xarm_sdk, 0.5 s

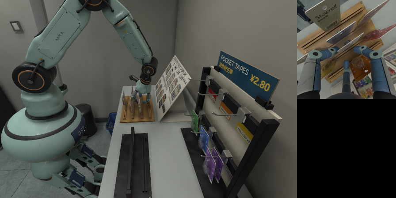R 378 188 71, -24 32 -91, 88 47 -7, 42, tips 0 -29 146, 25 14 147, -26 14 147. Base. Camera 400 -563 530, 3 85 -53, 100 -5 -2
arm.set_servo_cartesian([378.2, 187.8, 71.4, -175.9, -23.5, 116.4])
arm.set_gripper_position(253)
arm.move_thumb(0.0, -29.1, 146.4)
arm.move_index(25.1, 14.3, 146.8)
arm.move_middle(-25.5, 14.5, 146.8)
base.move(0.0, 0.0, 0.0)

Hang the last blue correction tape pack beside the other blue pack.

arm.set_servo_cartesian([380.9, 185.9, 78.0, -175.8, -16.2, 111.0])
arm.set_gripper_position(251)
arm.move_index(25.3, 14.3, 146.8)
arm.move_middle(-25.7, 14.4, 146.7)
base.move(0.0, -0.2, 0.0)
